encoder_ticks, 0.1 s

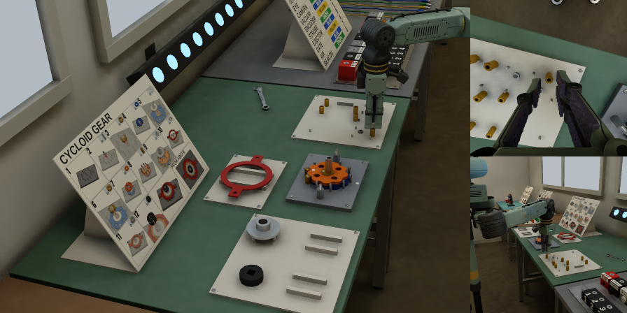R joints 108 95 -80 134 101 -93 28, 485 -224 52, 0 0 -100, 3 100 0, 24. Torso joints 569. Base. Camera 679 1383 912, 10 -85 -52, -99 -8 -6
3280,3133,1134,3568,3192,986,2367,24,569,0,0,2048

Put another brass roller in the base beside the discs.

3281,3126,1122,3573,3179,991,2369,24,569,0,0,2048
